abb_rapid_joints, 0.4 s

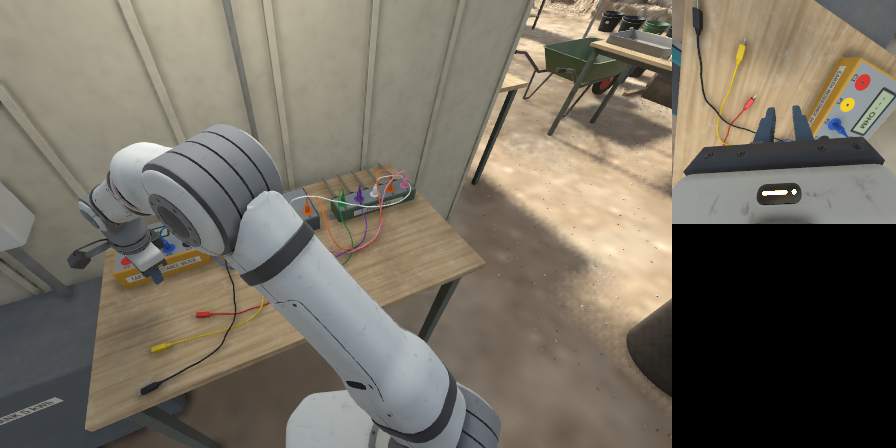R joints -54 40 84 2 48 96, 437 522 151, 6 12 -99, 68 72 12, 24. Torso joints 500. Base. Camera 3 142 732, 69 -7 -72, -9 -100 0
MoveAbsJ [-53.7,40.5,83.8,1.7,48.5,96.0], vmax, fine, tool0;
g_MoveTo 23.9;
Set_torso [499.6];
Set_base [0.0,0.0,0.0];

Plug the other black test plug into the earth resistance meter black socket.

MoveAbsJ [-47.9,30.9,107.9,48.1,38.9,63.1], vmax, fine, tool0;
